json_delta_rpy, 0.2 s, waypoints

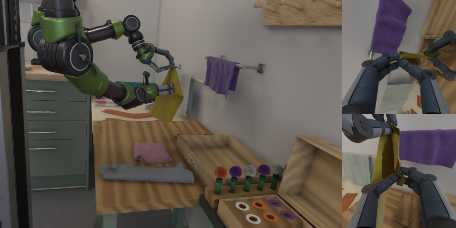R 485 197 238, 92 37 13, 35 -92 17, 0, tips 0 -5 142, 12 7 144, -12 7 145. L 484 229 329, 92 -16 -36, -39 -23 -89, 0, tips 0 5 141, 12 -7 144, -12 -7 145. Camera 199 -919 455, 25 93 -28, 97 -23 10

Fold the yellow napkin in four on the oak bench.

{"right": {"rotation": {"roll": 0.1, "pitch": 0.1, "yaw": -0.3}, "thumb": {"thumb_x": 0.0, "thumb_y": 8.2, "thumb_z": -4.2}, "index": {"index_x": 0.0, "index_y": -6.7, "index_z": -2.6}, "middle": {"middle_x": 0.0, "middle_y": -6.7, "middle_z": -2.8}}, "left": {"position": {"x": -1.0, "y": 0.0, "z": 0.0}, "thumb": {"thumb_x": 0.0, "thumb_y": -8.1, "thumb_z": -4.1}, "index": {"index_x": 0.0, "index_y": 7.5, "index_z": -3.1}, "middle": {"middle_x": 0.0, "middle_y": 7.7, "middle_z": -3.2}}}
